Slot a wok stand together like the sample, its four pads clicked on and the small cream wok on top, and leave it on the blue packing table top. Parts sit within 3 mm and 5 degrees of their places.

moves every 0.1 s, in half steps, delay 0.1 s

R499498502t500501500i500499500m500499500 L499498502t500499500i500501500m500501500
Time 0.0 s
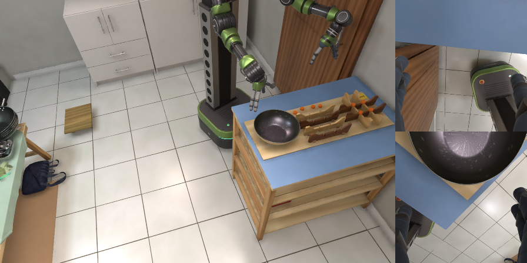C550 R558752512506600496452499412126t500425646i512574647m488574647e518680579 L663752589504600492404502474126t500575645i512426647m488426647e619687662

R497492501498502499500t500509500i500491500m500491500 L489494498498500499500t500491500i500509500m500509500
R492486497496504495500t500512500i500488500m500488500 L475486491496500500500t500488500i500512500m500512500
R487474491494508491500t500511500i500489500m500489500 L451474480489500498500t500489500i500511500m500511500
R478464486490514486500t500510499i500490499m500490499 L428460468483500496500t500489500i500511500m500511500
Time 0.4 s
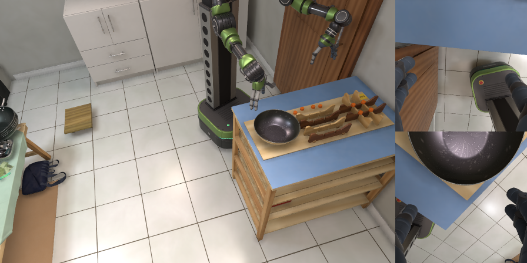C550 R558750511508600494451498413109t500436646i512562647m488562647e517681581 L660750587505599490404502474110t500564646i512437647m488437647e617688663

R471452482488518482500t500511500i500489500m500489500 L407450459480500494500t500489500i500511500m500511500
R468444477484522477500t500511500i500489500m500489500 L395442453477500495500t500489500i500511500m500511500
R464438474482522476500t500512500i500488500m500488500 L388440449477502495500t500489500i500511500m500511500
R464436472482524476500t500511500i500489500m500489500 L386440448477502495500t500489500i500511500m500511500
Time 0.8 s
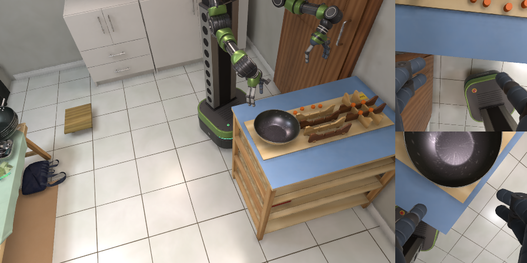C550 R553742507518597484441498419084t500449646i512550647m488550647e511685586 L644742579508597478404502473085t500551646i512450647m488450647e608692668

R465432470482524476500t500511500i500489500m500489500 L387440446477502495500t500489500i500511500m500511500
R463430469480524475500t500511500i500488500m500488500 L386440448476500496500t500489500i500511500m500511500
R463428469479524477500t500512500i500488500m500488500 L386438448474500495500t500489500i500512500m500512500
R460426469479524477500t500512500i500488500m500488500 L386438448474500495500t500488500i500512500m500512500
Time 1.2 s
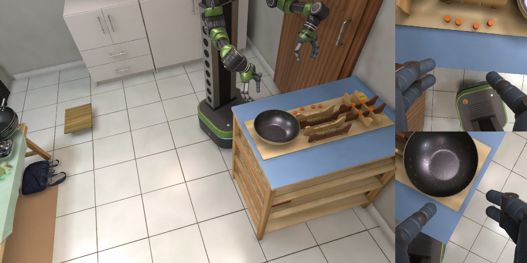C550 R547731501528592471430498428057t500462646i512536647m488536647e506688590 L625732570511593466404502474059t500538646i512463647m488463647e601694671

R460420467478524479500t500512500i500488500m500488500 L388438449474500495500t500488500i500512500m500512500
R456418465476524478500t500504499i500496499m500496499 L388440449474502495500t500487500i500513500m500513500
R456414462475524479500t500513496i500489497m500489497 L388440449474502495500t500496499i500503499m500503499
R454412461476524482500t500505499i500497499m500497499 L386440448474502495500t500487496i500510497m500510497
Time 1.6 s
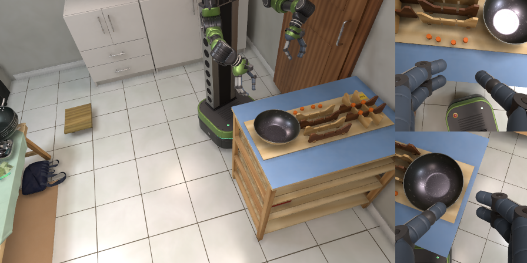C550 R541717495533583456421499439036t500473645i512526646m488526646e502690593 L607722560514587453404502474032t500525646i512476647m488476647e596695672

R454410461476524485500t500513497i500490498m500490498 L388440449474500495500t500497499i500502499m500502499
R454408461476524485500t500497501i500502501m500502501 L386438448474500495500t500488497i500509498m500509498
R455408459478522486500t500505499i500496500m500496500 L388438449476500496500t500502502i500501502m500501502
R453406458478520486500t500494503i500504502m500504502 L388438449476502496500t500495499i500504500m500504500
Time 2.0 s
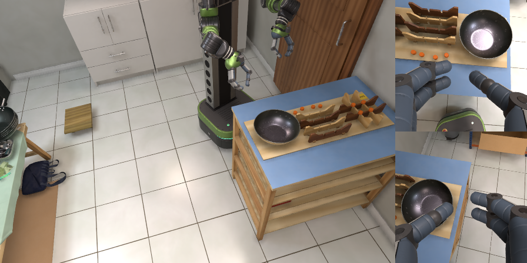C550 R533703487533573441413499450025t500479644i512521645m488521645e499690593 L588712551517580442404501473018t500516644i512482645m488482645e592695670

R453406458479518489500t500496502 L389438447476502494500t500488495i500510497m500510497
R453406458482516491500i500503501 L386440448476502494500t500503501i500499500m500499500
R455406459483514494500 L386440448474502495500
R455408459485512493500 L388440449474502495500
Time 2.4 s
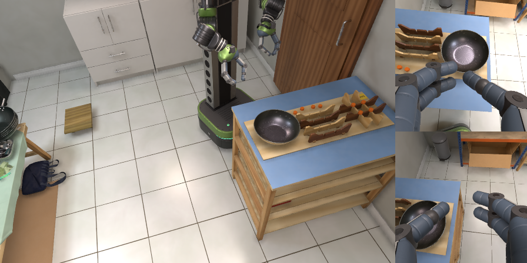C550 R525687479531565431409500459031t500476646i512523647m488524647e497688589 L569702541519571432403501474016t500516644i512484645m488484645e587693664

R459414464487510494500t500499500 L394440450476500496500
R462422466489510495500 L399444454477500495500i500498501m500498501
R470436473491508496500 L415454462482500495500
R479452481492506497500 L436464473485502497500
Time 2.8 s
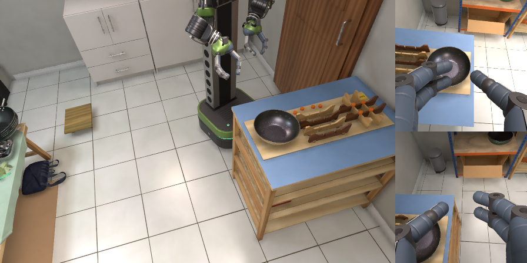C550 R519674473529559425407500464032t500475646i512524647m488524647e494684583 L553693533521561423403501474024t500521645i512480647m488480647e580690658

R487470491 L460476484
R495484497
L493494500497500501500
hold
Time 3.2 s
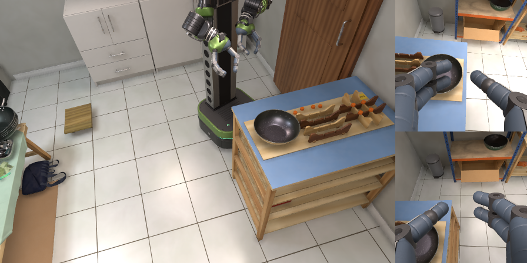C550 R517671471529558423406500465032t500475646i512524647m488524647e493683581 L547690530521558421403500475024t500521645i512480647m488480647e578689656

hold
hold
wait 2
R501496506 L501498506
R502494508 L503496507
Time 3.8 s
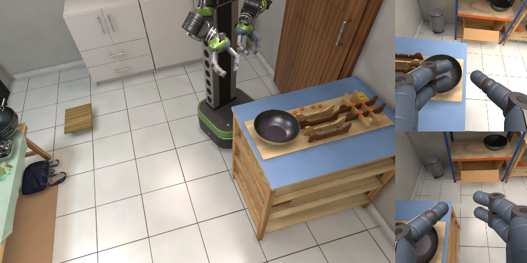C550 R517671471529557423406500465032t500475646i512524647m488524647e493683581 L547690530521558421403500474024t500521645i512480647m488480647e578689656

hold
hold
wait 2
R501500503 L500500504
R501504503e500506500 L500504504e499506497
